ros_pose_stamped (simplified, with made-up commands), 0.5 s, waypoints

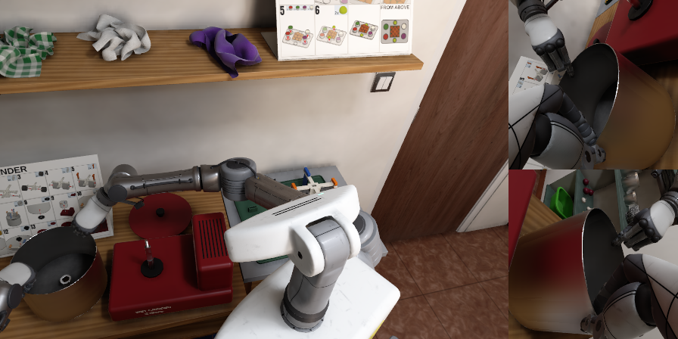R 774 116 973, 51 22 -83, -39 92 1, 0, tips 18 45 133, 18 57 136, 7 48 68, -11 46 60. L 687 328 974, 31 13 -94, -38 92 0, 0, tips 18 -46 133, 18 -57 135, 7 -49 68, -11 -47 61. Base. Camera -50 270 1915, 49 -55 -67, -69 -72 7
right_pose: {position: {x: 0.7739, y: 0.1163, z: 0.9728}, orientation: {x: -0.187, y: 0.939, z: 0.060, w: 0.283}}
right_gripper: {position: 0.0000}
right_thumb: {thumb_x: 0.0178, thumb_y: 0.0455, thumb_z: 0.1334}
right_index: {index_x: 0.0178, index_y: 0.0572, index_z: 0.1358}
right_middle: {middle_x: 0.0071, middle_y: 0.0480, middle_z: 0.0683}
right_ring: {ring_x: -0.0108, ring_y: 0.0460, ring_z: 0.0603}
left_pose: {position: {x: 0.6870, y: 0.3276, z: 0.9736}, orientation: {x: -0.192, y: 0.966, z: 0.035, w: 0.167}}
left_gripper: {position: 0.0000}
left_thumb: {thumb_x: 0.0178, thumb_y: -0.0458, thumb_z: 0.1331}
left_index: {index_x: 0.0180, index_y: -0.0575, index_z: 0.1345}
left_middle: {middle_x: 0.0071, middle_y: -0.0486, middle_z: 0.0682}
left_ring: {ring_x: -0.0108, ring_y: -0.0466, ring_z: 0.0605}
base: {forward: 0.0000, left: 0.0000, turn_left: 0.000}

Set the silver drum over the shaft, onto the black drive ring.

right_pose: {position: {x: 0.7639, y: 0.1107, z: 1.0407}, orientation: {x: -0.179, y: 0.945, z: 0.054, w: 0.269}}
right_thumb: {thumb_x: 0.0227, thumb_y: 0.0844, thumb_z: 0.1094}
right_index: {index_x: 0.0276, index_y: 0.0138, index_z: 0.1069}
right_middle: {middle_x: 0.0071, middle_y: 0.0484, middle_z: 0.0678}
right_ring: {ring_x: -0.0108, ring_y: 0.0454, ring_z: 0.0606}
left_pose: {position: {x: 0.6805, y: 0.3229, z: 1.0426}, orientation: {x: -0.185, y: 0.972, z: 0.028, w: 0.145}}
left_gripper: {position: 0.0003}
left_thumb: {thumb_x: 0.0229, thumb_y: -0.0841, thumb_z: 0.1099}
left_index: {index_x: 0.0264, index_y: -0.0198, index_z: 0.1089}
left_middle: {middle_x: 0.0071, middle_y: -0.0485, middle_z: 0.0679}
left_ring: {ring_x: -0.0108, ring_y: -0.0460, ring_z: 0.0604}
base: {forward: 0.0002, left: 0.0002, turn_left: 0.000}
